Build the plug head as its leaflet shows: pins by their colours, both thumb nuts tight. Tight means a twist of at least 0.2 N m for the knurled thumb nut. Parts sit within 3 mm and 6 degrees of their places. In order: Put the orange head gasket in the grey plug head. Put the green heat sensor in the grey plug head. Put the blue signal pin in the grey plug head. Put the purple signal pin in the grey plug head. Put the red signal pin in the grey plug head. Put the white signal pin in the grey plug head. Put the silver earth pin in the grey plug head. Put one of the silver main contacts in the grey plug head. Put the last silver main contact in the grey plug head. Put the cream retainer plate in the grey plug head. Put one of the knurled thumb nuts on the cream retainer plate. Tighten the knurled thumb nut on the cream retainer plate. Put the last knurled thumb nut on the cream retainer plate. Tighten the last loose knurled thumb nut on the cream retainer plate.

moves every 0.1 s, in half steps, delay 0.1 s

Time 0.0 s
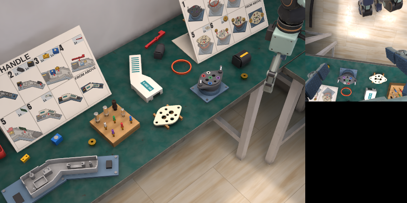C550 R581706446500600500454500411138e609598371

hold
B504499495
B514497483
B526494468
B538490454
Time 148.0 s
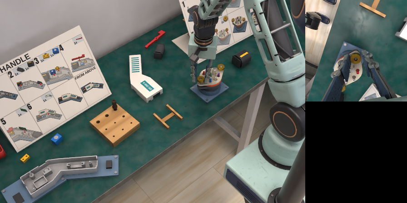C550 R532755493501600500401500512029e550616440

R496498502500614500500
R498498500500620500500
R500498500500622500496
R500498500502620500500
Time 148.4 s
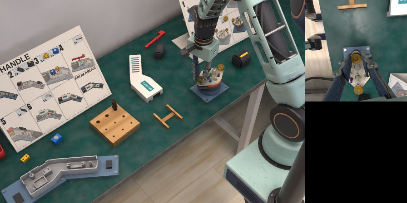C550 R532755493500600499431501572027e544618437

R500498498502618498500
R500500498500602498514
R502500498500518500504
R502500496500428500500
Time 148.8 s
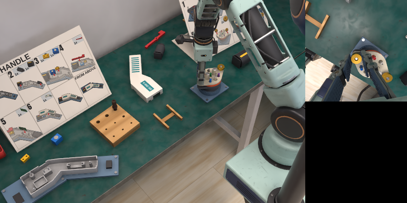C550 R532755493500600500510500600027e536620434

R502500500500388500500
R500500500500380500500
R500500500500380500500
R500500500500382500500
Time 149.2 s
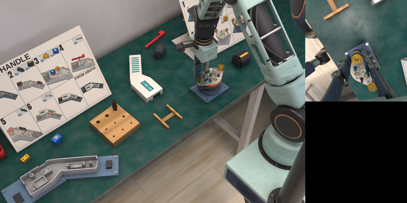C550 R532755493500600500444500583031e542618437

R500500500500382500500
R500498500500398500493
R500498500500480500500
R498500502500570500500
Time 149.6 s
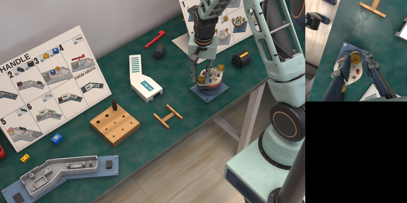C550 R532755493501600500401501512029e550617440

R498500502500612500500
R498500502500620500500
R500500502500620500496
R500500500502620500500
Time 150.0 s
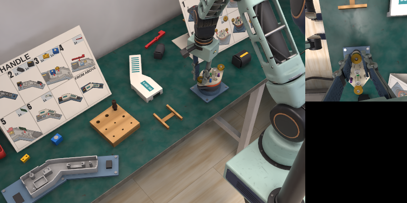C550 R532755493500600499431501572027e544618437

R502498500502618498500
R502498498500602498515
R502500498500520500504
R502500496500428500500
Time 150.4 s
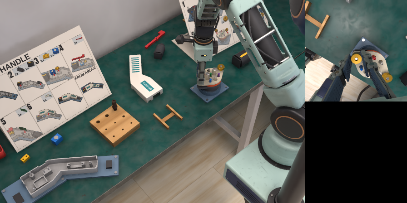C550 R532755493500600500510500600027e536620434

R502500500500388500500
R500498500500380498500
R500500500500382500500
R500500500500384500500
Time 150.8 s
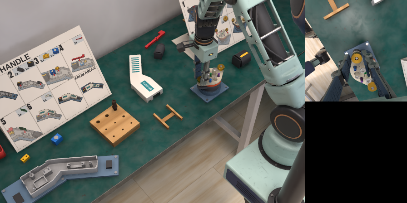C550 R533755493500600500443501582031e542618436

R500500500500382500500
R498500500500398500493
R500500500500482500500
R500498500500570500500
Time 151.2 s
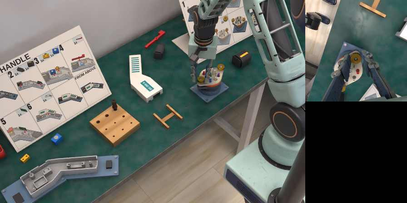C550 R532755493501600500401501513030e549617440

R498500500500612500500
R498500500500620500500
R498500500500620500496
R500500500500618500500
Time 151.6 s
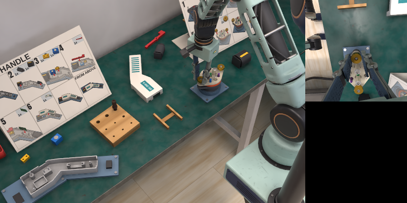C550 R532755493500600500431501573026e543618437

R500500498500620500500
R500500498500602500515
R500500498500518498504
R502500496500430498500
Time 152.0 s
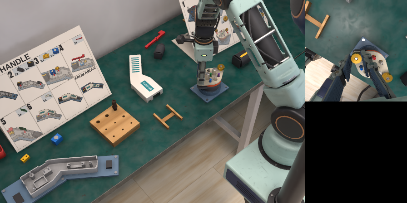C550 R533755493499600500509501600027e536620434

R502500500502388500500
R500500500500382500500
R500500500500380500500
R498500502500382500500
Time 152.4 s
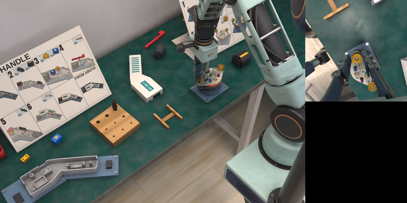C550 R533756492500600500444500583031e542618436

R500498500500380500500
R500498500500398500493
R502500500500480500500
R500500500500570500500
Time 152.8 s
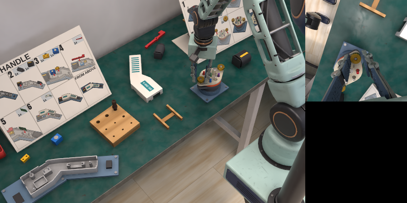C550 R532755493501600500401501512029e549617440

R498500500500612500500
R498500500500620502500
R498500500500622502500
R500502500500618500500
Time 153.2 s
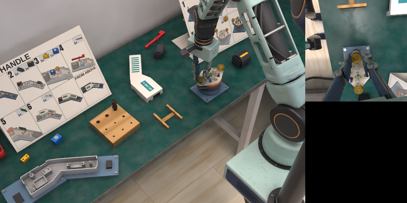C550 R533755493500600500431500573026e543618437

R500502498500618498500
R500502498500602500505
R500500498500518500500
R500500498500428498500
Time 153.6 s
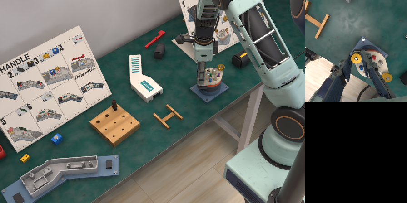C550 R533755493500600500510500600027e535620433

R502500502500390500500
R500500500500382500500
R500500500500380500500
R500498500500382500500
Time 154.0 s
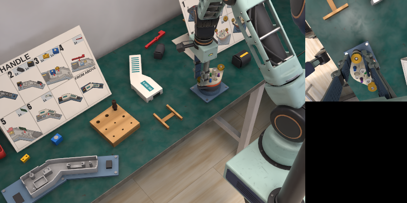C550 R533756493500600500444500583031e542618436

R502498500500382500500
R500500500500390500500
R500502500500430500500
hold
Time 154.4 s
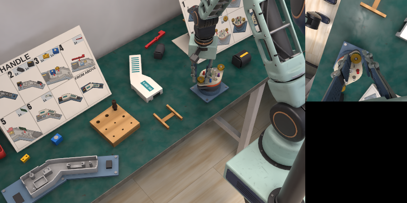C550 R532755493500600500400500510031e549617440

R500500500
hold
R500500500500508500493
R500500500500550500500
